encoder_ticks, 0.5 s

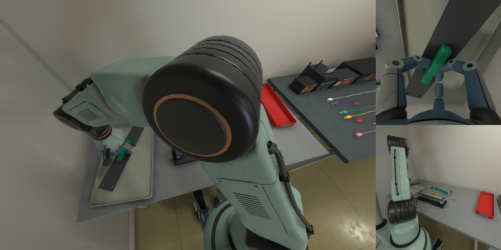R joints -52 24 91 -10 58 -6, 316 408 92, 0 0 -100, 45 89 0, 9, tips 0 -22 132, 5 6 132, -6 6 132. Torso joints 153. Base. Head -14 56. Camera 51 193 591, 54 -14 -83, -24 -97 0
1456,2326,3082,1930,2711,1974,9,0,-22,132,5,6,132,-6,6,132,153,0,0,2048,1888,2686

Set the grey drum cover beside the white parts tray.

1416,2494,2904,1929,2722,1800,0,0,-8,124,-10,-6,117,8,-5,118,153,0,0,2048,1888,2685
